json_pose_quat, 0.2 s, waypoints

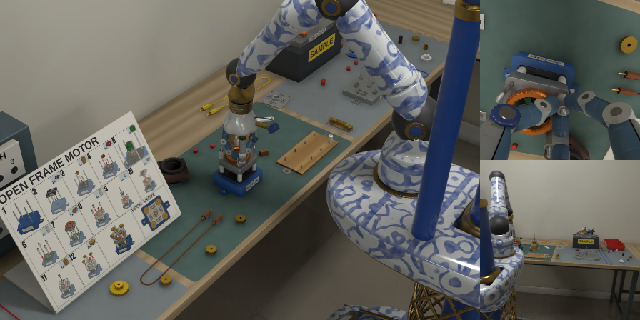R 465 130 119, 0 1 -100, 26 96 1, 6, tips 0 -9 146, 12 6 146, -10 6 146. Base. Camera -449 1295 1257, 49 -62 -61, -79 -62 0
{"arm": {"position": [0.465, 0.130, 0.119], "rotation": [0.001, 0.133, 0.991, 0.005], "gripper": 0.006, "thumb": [0.000, -0.009, 0.146], "index": [0.012, 0.006, 0.146], "middle": [-0.010, 0.006, 0.146]}, "base": [0.000, 0.000, 0.000]}

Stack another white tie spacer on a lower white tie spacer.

{"arm": {"position": [0.465, 0.130, 0.114], "rotation": [0.002, 0.133, 0.991, 0.005], "gripper": 0.000, "thumb": [0.000, 0.000, 0.141], "index": [-0.002, -0.002, 0.138], "middle": [0.002, 0.000, 0.140]}}
